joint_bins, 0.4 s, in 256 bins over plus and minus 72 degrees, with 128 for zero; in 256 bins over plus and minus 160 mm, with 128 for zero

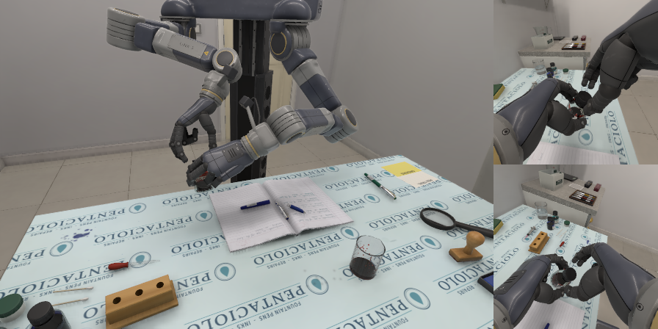R joints -13 95 -104 80 58 -92 150, 495 121 192, 27 30 -91, 70 -71 -3, 51, tips 14 14 125, 23 80 126, 7 80 125, -10 41 64, -22 39 58. L joints 65 45 -75 92 84 -58 -4, 511 140 143, -8 -60 -80, -92 36 -17, 38, tips 17 -20 124, 24 -73 125, 6 -74 125, -10 -43 56, -22 -42 51. Torso joints 551. Camera 967 453 483, -80 -34 -49, -40 91 2

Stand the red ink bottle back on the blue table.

142 137 134 147 134 122 128 145 128 128 128 128 128 128 128 128 128 128 128 129 129 128 129 113 124 130 112 130 139 134 62 128 128 128 128 128 128 128 129 128 128 128 128 128 128 128 128
